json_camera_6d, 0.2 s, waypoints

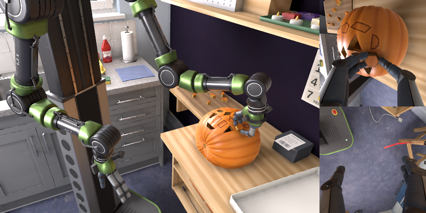R -169 307 872, 23 92 30, 70 6 -71, 126, tips 0 -75 146, 12 74 147, -12 74 147. L 337 84 991, -10 43 90, 35 86 -37, 23, tips 0 21 145, 12 -18 146, -12 -19 146. Base. Camera 778, -1 -86 -52
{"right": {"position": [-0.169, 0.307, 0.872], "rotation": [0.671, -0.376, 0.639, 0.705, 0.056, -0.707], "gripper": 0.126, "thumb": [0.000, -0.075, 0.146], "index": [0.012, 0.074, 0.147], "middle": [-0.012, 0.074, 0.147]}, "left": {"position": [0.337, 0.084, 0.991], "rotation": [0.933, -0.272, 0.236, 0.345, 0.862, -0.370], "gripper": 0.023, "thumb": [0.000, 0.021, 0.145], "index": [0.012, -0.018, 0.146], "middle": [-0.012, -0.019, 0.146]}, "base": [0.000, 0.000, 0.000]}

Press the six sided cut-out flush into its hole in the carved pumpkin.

{"right": {"position": [-0.169, 0.307, 0.872], "rotation": [0.671, -0.375, 0.639, 0.705, 0.055, -0.707], "gripper": 0.126, "thumb": [0.000, -0.075, 0.146], "index": [0.012, 0.074, 0.147], "middle": [-0.012, 0.074, 0.147]}, "left": {"position": [0.337, 0.085, 0.992], "rotation": [0.933, -0.271, 0.237, 0.345, 0.862, -0.370], "gripper": 0.008, "thumb": [0.000, 0.017, 0.144], "index": [0.012, -0.015, 0.145], "middle": [-0.012, -0.015, 0.145]}, "base": [0.000, 0.000, 0.000]}
